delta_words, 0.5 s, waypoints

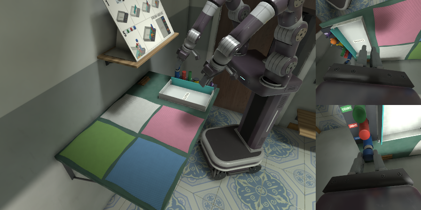R 123 575 1098, -34 93 17, -46 0 -89, 31. L 217 488 755, -22 93 30, -80 1 -60, 15. Base. Camera 704, -1 64 77, 100 1 0

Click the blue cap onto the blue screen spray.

R left 1 down 3 close 31 L right 0 tipaway 0
